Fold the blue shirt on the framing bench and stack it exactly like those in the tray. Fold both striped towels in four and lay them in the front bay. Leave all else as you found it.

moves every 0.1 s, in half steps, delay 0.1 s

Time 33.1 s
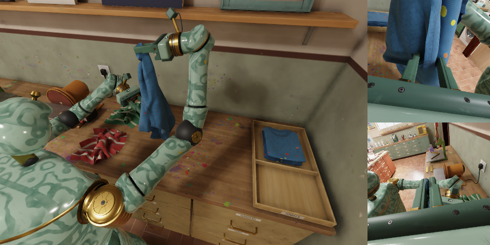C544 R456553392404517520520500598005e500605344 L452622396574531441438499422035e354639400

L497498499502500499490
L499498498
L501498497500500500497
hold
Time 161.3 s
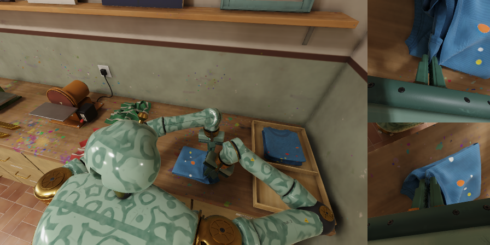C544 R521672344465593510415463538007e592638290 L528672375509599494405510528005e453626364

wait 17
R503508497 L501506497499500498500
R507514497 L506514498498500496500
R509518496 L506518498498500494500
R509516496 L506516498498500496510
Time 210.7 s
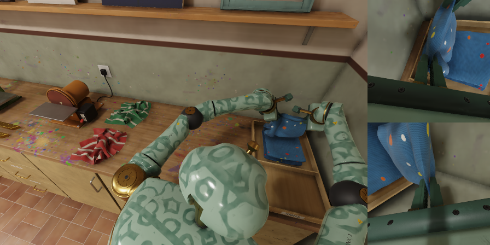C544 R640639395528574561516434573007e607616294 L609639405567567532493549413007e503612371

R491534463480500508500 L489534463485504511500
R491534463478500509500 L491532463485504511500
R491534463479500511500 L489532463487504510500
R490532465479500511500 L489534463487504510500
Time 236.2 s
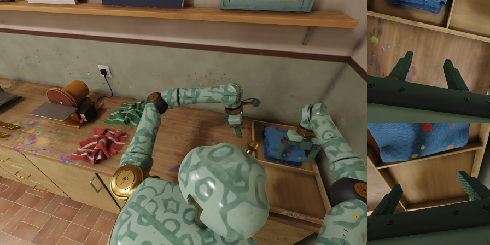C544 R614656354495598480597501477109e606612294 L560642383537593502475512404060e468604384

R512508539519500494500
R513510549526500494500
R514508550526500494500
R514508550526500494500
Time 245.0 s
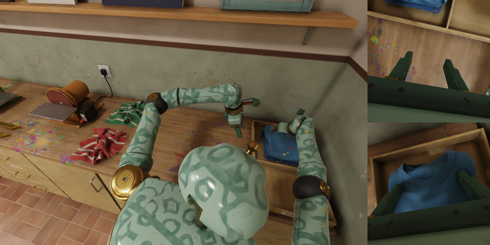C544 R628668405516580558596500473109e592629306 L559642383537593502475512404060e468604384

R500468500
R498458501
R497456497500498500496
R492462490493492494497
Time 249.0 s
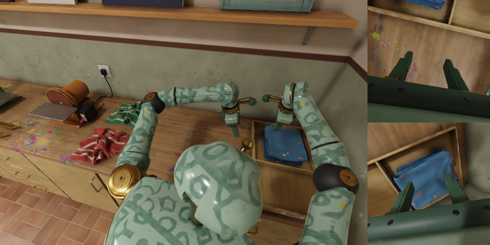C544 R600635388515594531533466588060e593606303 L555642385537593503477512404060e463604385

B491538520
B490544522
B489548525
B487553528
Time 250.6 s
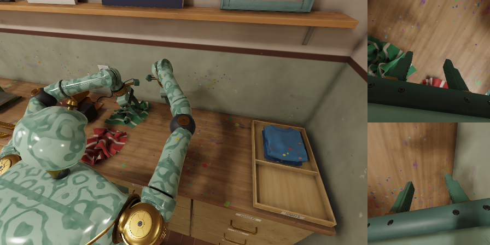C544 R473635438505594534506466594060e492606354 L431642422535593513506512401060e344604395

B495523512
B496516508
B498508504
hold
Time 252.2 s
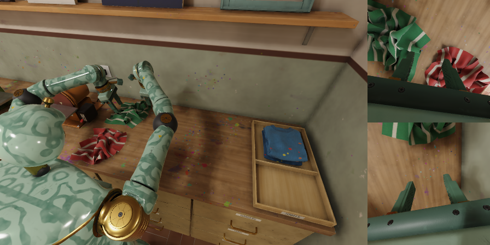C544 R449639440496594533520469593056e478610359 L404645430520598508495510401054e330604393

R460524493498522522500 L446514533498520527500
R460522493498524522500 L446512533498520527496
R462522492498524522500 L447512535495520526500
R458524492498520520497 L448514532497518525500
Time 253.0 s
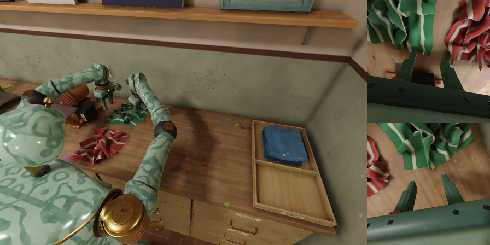C544 R430652437479593530552485584049e477623361 L383654442488599503471499404047e335607395

R436558492487506516500 L457550511506500515500
R440554492489504515500 L457548511505500513500
R461534494e475532502 L473530507504500509500
R486512497499502503500 L490510502
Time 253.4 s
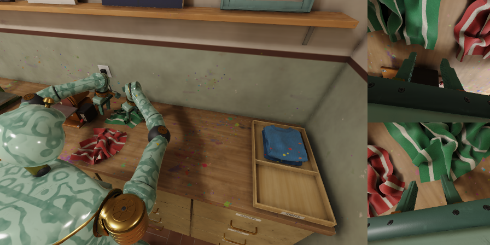C544 R417664436469592523557499582046e469631362 L374665445477597507471500404047e331612395

hold
R501498497500500500500
R499504498 L499504498500500500497
R499526498 L499528498
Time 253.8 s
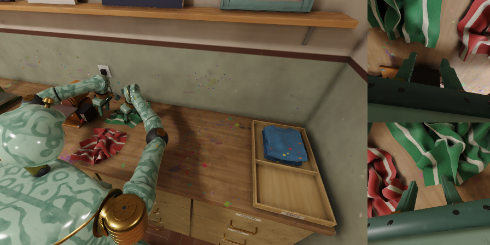C544 R415666436468592523557500582046e468633362 L373666445475597507471500404047e331613396

R497548499500500500496 L497552499
R496562502 L496566502
R496562502 L496564502
R497546499 L498546501
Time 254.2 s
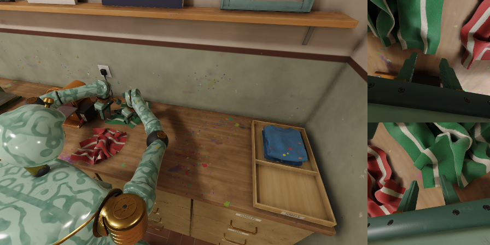C544 R415673436468592522557500582042e467638362 L372673445475597507471500404044e330618396

R499528498 L499528498500500500497
R499516498 L499518498
R499514498 L499514498
R499508498 L500508500
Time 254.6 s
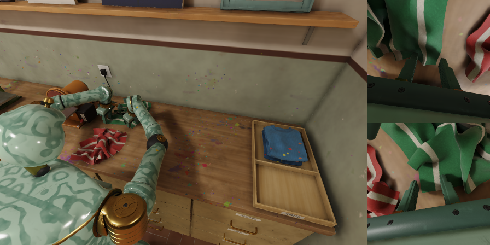C544 R415682436468592522557500582042e467642361 L372682446475597507471499404041e330623396

hold
hold
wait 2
R502502499500500500493 L500500500500500500492
R503502501500500500486 L500500500500500500490
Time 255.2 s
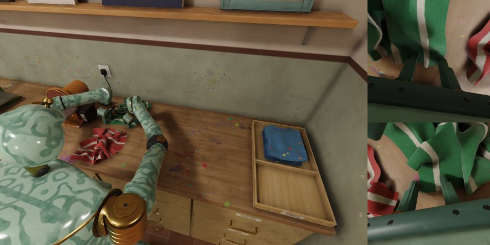C544 R415683436468592523557500582042e467642361 L372684446475597507471499404041e330624396

L501498502500500500493
R501502502498500501490 L501498502500500500490
R503502503498500501490
R503502501500500500495 L501500502502500499490
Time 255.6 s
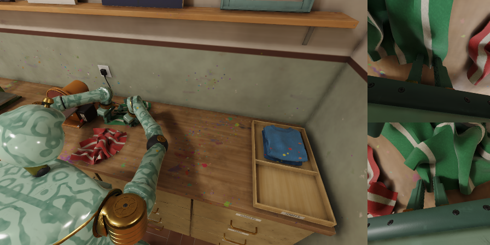C544 R415683437468592523557500582018e467642361 L372684446475597507471499404021e331624397

R503504501 L501500502502500499490
R503504501500500500495 L501498502500500500497
R503504503
R503504503498500501495 L501500502500500500495
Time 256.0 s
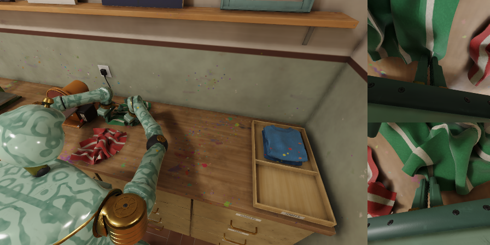C544 R415683437468592523557499582006e467642361 L372684446475597507471500404007e331624397

L501500502
R503504503 L501500502
L501500502
hold
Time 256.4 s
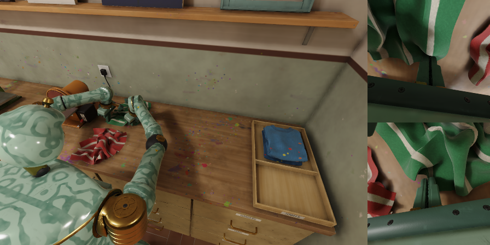C544 R416683437467592522557500582003e466642361 L372684447475597507471500404002e331624397

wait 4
L501502502
hold
hold
hold
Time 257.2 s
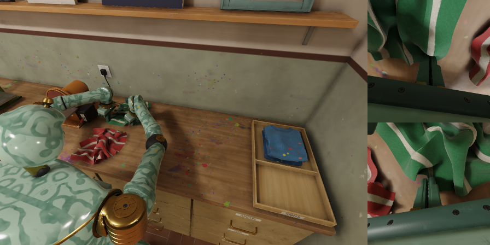C544 R416683438467592522557500582003e466642361 L373684447475597507471500404002e331624397

R504486500 L504484500
R506470500 L507464501
R507456497 L509452501
R509454496501500497500 L508452499
R516448498504500494500 L514448503505502496500
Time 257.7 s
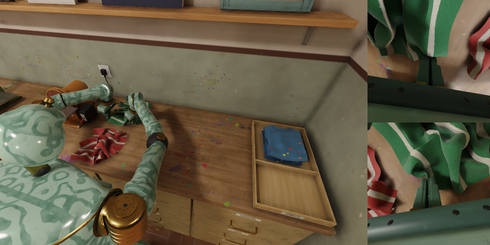C544 R417678438467592522557500582002e467639362 L374678448475597507471500404002e332621397

R524444501509500490500 L521442509510504494500
R530438500510500487500 L525438509513506490500
R530438500512498487500 L525438509515506489500e493468494
R529440501512498487500 L523440508515506489500
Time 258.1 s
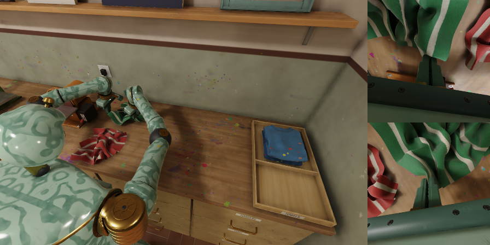C544 R420668438472592526557494582002e472632362 L377669449478597512469505405002e333615396

R529440501510500487500e514468498 L523438510513506490500
R530438500510500487500 L527438508513506490500
R530438500512500487500 L526440506513506490500
R530440499510498487500 L526440505513506490500
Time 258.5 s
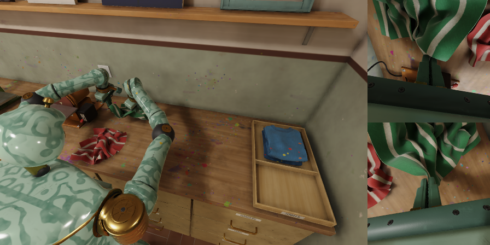C544 R427654438481592534555481581002e475625362 L383655451487596524466518408002e333610395

R527442493509500490500 L525442503513506490500
R527442491507500491500 L525440503513506490500
R527440491507500491500 L526442500511506491500
R527440491507500491500 L526440500511508491500
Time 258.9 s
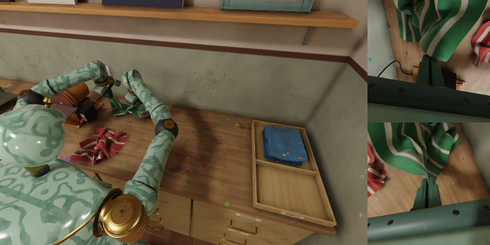C544 R433642437488591540553471580002e479617360 L388643452495594533463529411002e333605394

R527442491510500492500 L526442500511508491500
R527442491510500492500 L526440500511506491500
R527442491508502492500 L526442500511506491500
R524440490507502491500e506470489 L526442500511506491500
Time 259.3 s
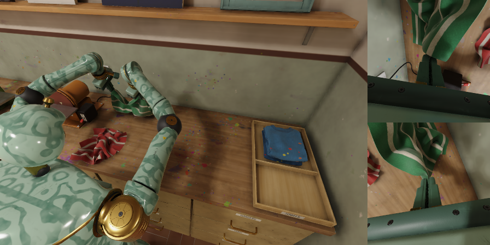C544 R439630436494589545551464578003e483610358 L394630453502592540461538416002e334601393

R526440489507500491500 L526442500511506491500
R526442485506502493500 L526442496510506492500
R527444480504504494500 L527444491510506494500
R524446475504504494500 L529444490510506494500
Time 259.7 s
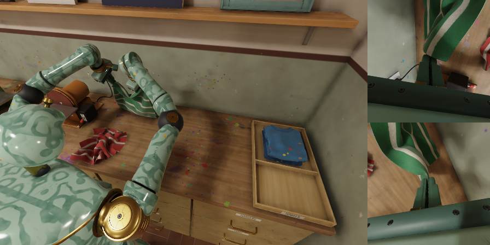C544 R444618433499587550550457576003e484603355 L399619453510588546460546421002e337597392

R524444475504504494500 L529444490508506494500
R524444475504504494500 L529444490508506494500
R525444477502504495500 L530444488508506494500
R524446475502504495500 L528446489510506492500
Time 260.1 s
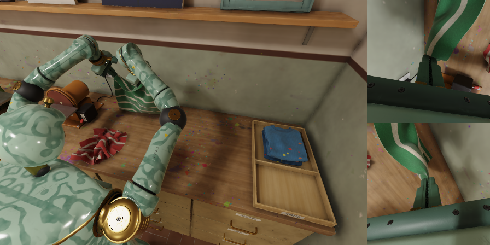C544 R449608429503586552550454573003e487595351 L404609452514585551459552425002e341592390

R521448478502504495500 L526448489508506492500
R514466486502502495500 L517466493505504496500
L507486497504502498500
hold
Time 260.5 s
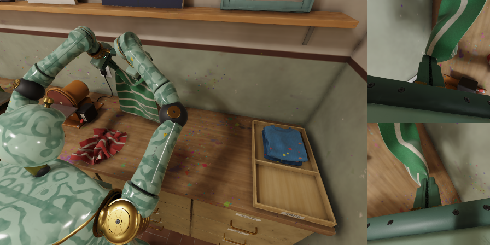C544 R454597424508584553550451571003e488589347 L410598449521581554459558430002e345589388

hold
hold
hold
L498498496
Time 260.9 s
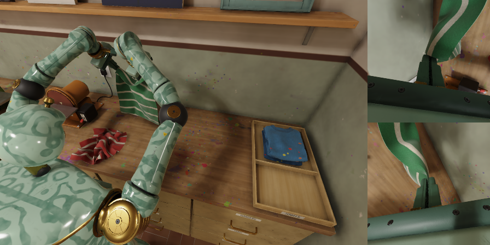C544 R454597425508584553550451571003e488589347 L410598450521581555459558430002e345589388

R499498498 L498496496
hold
hold
hold
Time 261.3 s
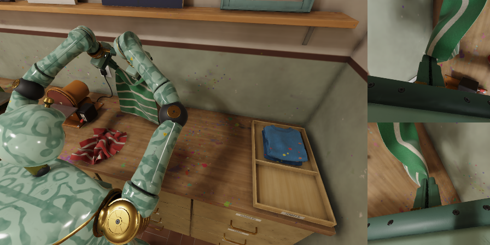C544 R454597424508584553550450571003e488588347 L410597449521581555459558430002e344589388

hold
hold
hold
hold
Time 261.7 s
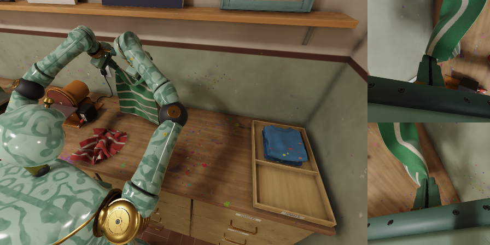C544 R454597424508584553550450571003e488588347 L410597449521581555459558430002e344589388

hold
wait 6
B500500499
B500501491
B500503476
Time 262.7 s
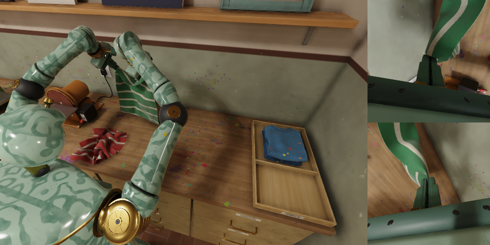C544 R454597424508584553550450571003e488589347 L410597449521581555458558430002e345589388

B499505458
B499506443
B499506434
L501498497 B499507430
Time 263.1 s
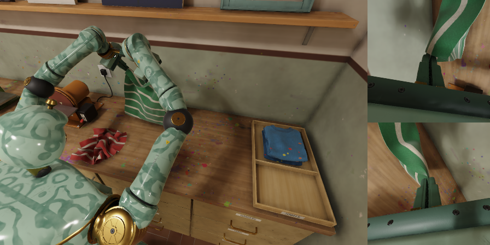C544 R467597417514584552557450566003e493588337 L427597447527581552451558435002e355589393

B499507431
B499507437
B500506449
B500504465
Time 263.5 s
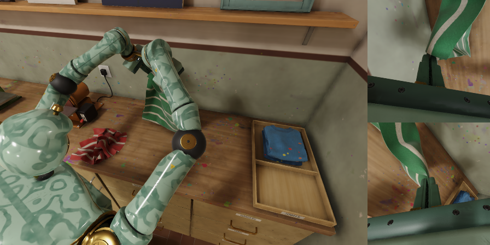C544 R491597401524584548569450553003e500589317 L457597437536581546440558446002e375589398

B500502483
hold
hold
hold
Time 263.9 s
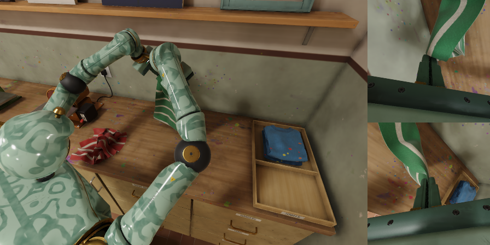C544 R497597394527584547572450549003e501589310 L466597433539581544436558450002e382589400

hold
hold
hold
hold
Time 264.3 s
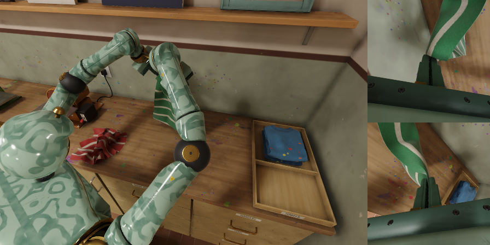C544 R497597394527584546572450549003e501589310 L466597433539581544436558450002e382589400

hold
hold
hold
hold
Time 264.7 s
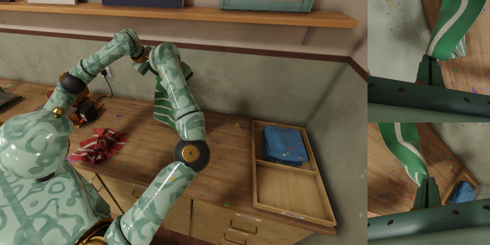C544 R497597394527584546572450549003e501589310 L466597433539581544436558450002e382589400

hold
hold
R489488489502504504500 L494490500502504504500
R481476480501506508500 L489482500503506507500
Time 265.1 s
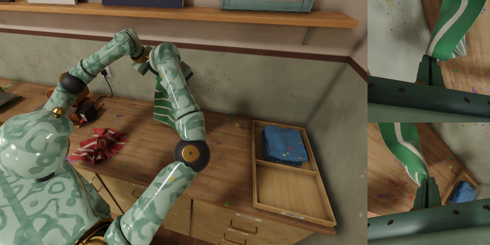C544 R497597394527584546572450549003e501589310 L466597433539581544436558450002e382589400

R477470475499508509500 L487476499504508509500
R477472475499508509500 L487476499505508511500
R477472477502508510500 L487476501505508511500
R477472477502508510500 L487478501504506509500
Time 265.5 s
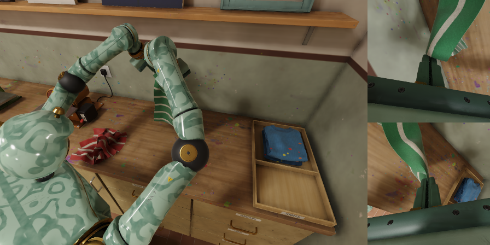C544 R493592390524586545577455545003e500585309 L463593434536582544430555454002e383586398

R477472475500508511500 L487478501504506509500
R473472476500508511500 L487478501505508511500
R458478476500514511500 L486484502506514515500
R443486476499522513500 L483490501507520517500
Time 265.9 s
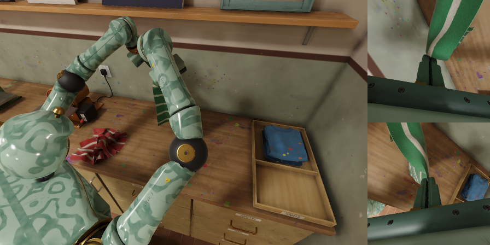C544 R489588386521587545582460541003e499581307 L461590434533584544425551458002e386584395

R432490476500524515500 L480492499505524517500
R427490476500524515500 L479492502506524519500
R429490475500524515500 L481492501506524519500
R431490474498524516500 L482492499506524519500
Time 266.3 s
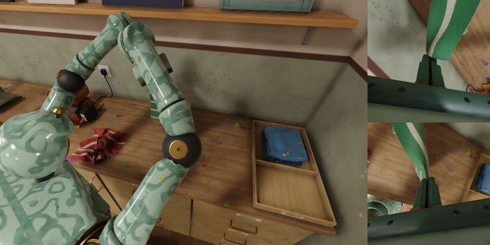C544 R475584381518589542591469526003e494578307 L457587435528586542413541474002e386583394

R431490474498524516500 L480492499506524519500
R430490477500524515500 L481494501506524519500
R434494486501522513500e467482505 L481496501503522518500
R436498496501520513500e463482509 L483498501502520514500
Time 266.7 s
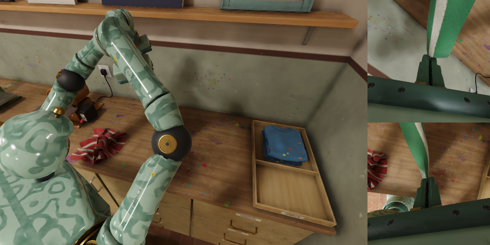C544 R461582376516591538597479509003e489574309 L453586435523588541405529491002e387582392

R438500502498520512500 L486498502503520514500
R439498504500520511500 L486498502503520512500
R437500504500520511500 L485500500501520513500
R439500504501520513500 L485500500502520514500
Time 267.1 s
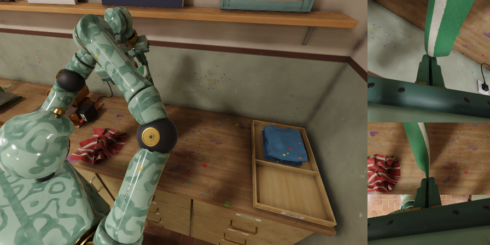C544 R448582376514592536599487495003e480572311 L450586435520590539402519506002e387582392

R439500504501520513500 L485498500502520514500
R438498502500520511500 L486498502503520512500
R438498502500522511500 L485498500503522512500
R441498503500520511500 L484498502501520513500
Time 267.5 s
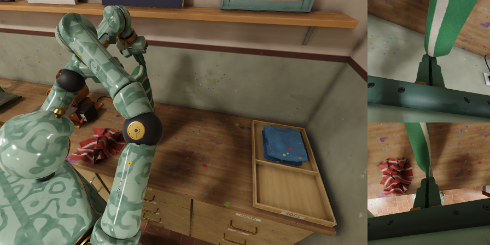C544 R437583377511593534598495482003e471571315 L448586435517591537402511518002e387581392

R464500502500512506500 L489498500501512508500
R487500499
hold
hold
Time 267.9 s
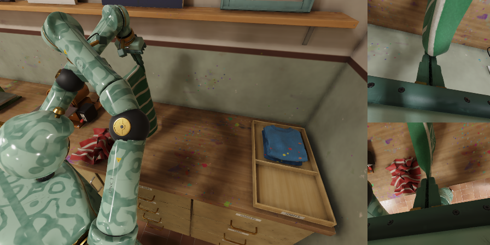C544 R427583377510594533596500471003e465571317 L445586436515592537404504529002e387581392

hold
hold
hold
hold
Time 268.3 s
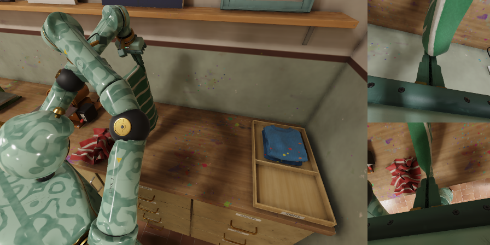C544 R428583377510594533596500471003e465571317 L445586436515592537404504529002e387581392

hold
hold
hold
hold
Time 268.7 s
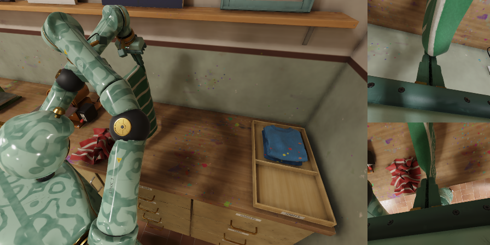C544 R428583377510594533596500471003e465571317 L445586436515592537404504529002e387581392

hold
hold
hold
hold
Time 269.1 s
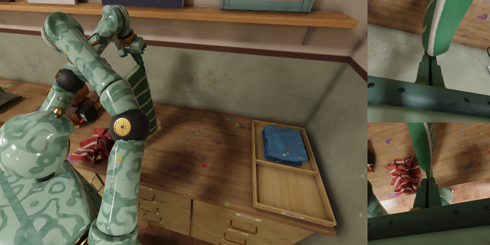C544 R428583377510594533596500471003e465571317 L445586436515592537404504529002e387581392

hold
hold
hold
hold
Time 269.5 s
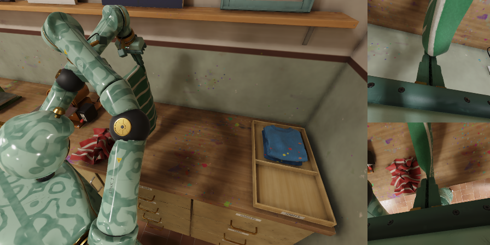C544 R428583377510594533596500471003e465571317 L445586436515592537404504529002e387581392

hold
hold
hold
hold
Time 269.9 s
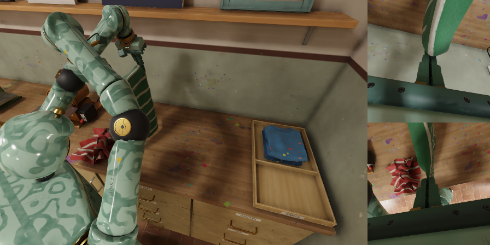C544 R428583377510594533596500471003e465571317 L445586436515592537404504529002e387581392

hold
hold
hold
hold
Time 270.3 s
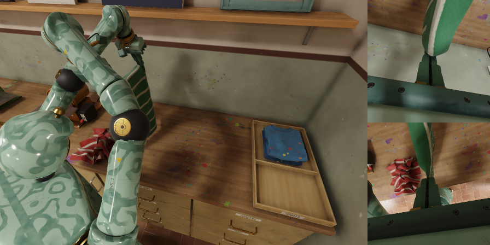C544 R428583377510594533596500471003e465571317 L445586436515592537404504529002e387581392

hold
hold
hold
hold
